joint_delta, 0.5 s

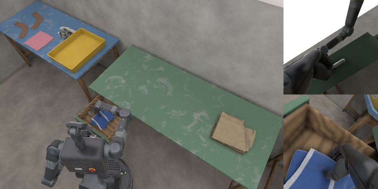R joints 88 9 -97 75 74 -54 21, 530 77 694, -17 -12 -98, 62 76 -20, 49, tips 15 14 125, 21 78 126, 4 78 125, -12 80 122, -27 81 109. L joints -28 19 -6 115 -33 45 45, 310 104 714, 67 -66 -34, -25 24 -94, 0, tips 15 -39 123, 21 -48 125, 5 -44 121, -12 -47 121, -27 -46 108. Torso joints 171. Base. Camera -380 -519 2458, 55 8 -83, 6 -100 -6

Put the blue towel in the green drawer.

R499500499499499501501476t500507500i500490500m500492501r500491500l500491500 L499501501502500498501500t502467483i497521489m500503499r500500500l499502499 B500500500
